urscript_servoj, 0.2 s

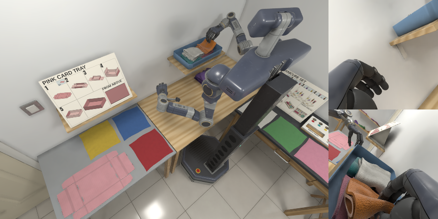R joints 35 70 -22 35 85 -113 -88, 569 -291 435, 2 41 -91, 5 91 41, 7, tips 14 38 123, 21 59 125, 4 60 125, -13 56 122, -28 57 109. L joints 2 -1 44 102 72 -86 -68, 427 265 298, 42 -41 -81, -73 38 -57, 35, tips 15 -22 124, 21 -72 126, 4 -72 125, -13 -72 122, -28 -74 110. Torso joints 758. Base. Camera -244 766 1225, 47 -35 -81, -57 -82 2
servoj([0.6139, 1.2168, -0.3762, 0.6034, 1.4756, -1.9691, -1.5441]) # right
rq_move(236) # right
set_thumb([0.014, 0.038, 0.123]) # right
set_index([0.021, 0.059, 0.125]) # right
set_middle([0.004, 0.060, 0.125]) # right
set_ring([-0.013, 0.056, 0.122]) # right
set_little([-0.028, 0.057, 0.109]) # right
servoj([0.0425, -0.0145, 0.7714, 1.7855, 1.2538, -1.4990, -1.1904]) # left
rq_move(162) # left
set_thumb([0.015, -0.022, 0.124]) # left
set_index([0.021, -0.072, 0.126]) # left
set_middle([0.004, -0.072, 0.125]) # left
set_ring([-0.013, -0.072, 0.122]) # left
set_little([-0.028, -0.074, 0.110]) # left
set_torso([0.758])
set_base([0.000, 0.000, 0.0000])

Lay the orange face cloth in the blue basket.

servoj([0.6170, 1.2154, -0.3962, 0.6146, 1.4486, -1.9618, -1.5525]) # right
rq_move(255) # right
set_thumb([0.016, 0.051, 0.118]) # right
set_index([0.020, 0.051, 0.122]) # right
set_middle([0.004, 0.057, 0.123]) # right
set_ring([-0.013, 0.055, 0.121]) # right
set_little([-0.028, 0.058, 0.109]) # right
rq_move(161) # left
set_little([-0.028, -0.073, 0.110]) # left
